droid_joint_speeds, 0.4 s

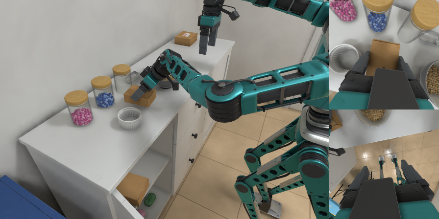R joints 100 9 -85 77 -82 98 -112, 474 7 596, 0 0 -100, 0 -100 0, 94. L joints 69 33 -74 75 41 -64 56, 667 222 440, 62 9 -78, 15 -99 0, 79. Torso joints 171. Camera 222 818 909, 38 -70 -60, -87 -49 1

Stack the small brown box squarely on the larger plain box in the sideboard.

[0.00, 0.00, 0.00, 0.00, 0.00, 0.00, 0.00, 0.00, -0.15, 0.55, -0.04, 1.19, -0.13, -0.36, 0.44, 0.27, 0.000]
